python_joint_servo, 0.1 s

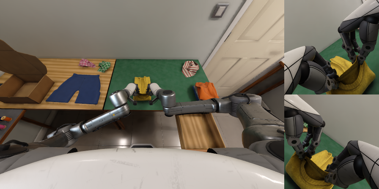R joints 43 46 -85 122 -11 -62 94, 532 -47 908, 24 22 -95, 91 28 30, 0, tips 17 44 135, 26 53 136, 10 57 137, -11 51 131. L joints 17 29 -55 122 -8 -65 57, 531 40 908, 24 -21 -95, -91 27 -30, 0, tips 17 -42 135, 25 -55 136, 9 -55 137, -11 -52 131. Torso joints 810. Base. Head 0 56. Camera 125 0 1496, 56 0 -83, 0 -100 0
right.servo_j([0.742, 0.809, -1.488, 2.131, -0.200, -1.084, 1.647])
right.gripper.move(0.000)
right.move_thumb(0.017, 0.044, 0.135)
right.move_index(0.026, 0.053, 0.136)
right.move_middle(0.010, 0.057, 0.137)
right.move_ring(-0.011, 0.051, 0.131)
left.servo_j([0.299, 0.514, -0.957, 2.129, -0.134, -1.126, 1.003])
left.gripper.move(0.000)
left.move_thumb(0.017, -0.042, 0.135)
left.move_index(0.025, -0.055, 0.136)
left.move_middle(0.009, -0.055, 0.137)
left.move_ring(-0.011, -0.052, 0.131)
torso.move(0.810)
base.move(0.000, 0.000, 0.000)
head.move(0.002, 0.978)

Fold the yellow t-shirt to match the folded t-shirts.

right.servo_j([0.826, 0.820, -1.481, 2.126, -0.056, -1.071, 1.629])
right.move_thumb(0.023, 0.083, 0.113)
right.move_index(0.019, 0.032, 0.124)
right.move_middle(0.006, 0.043, 0.129)
left.servo_j([0.380, 0.518, -0.929, 2.122, -0.006, -1.190, 0.987])
left.move_thumb(0.023, -0.083, 0.113)
left.move_index(0.020, -0.033, 0.125)
left.move_middle(0.005, -0.040, 0.129)
left.move_ring(-0.011, -0.051, 0.131)
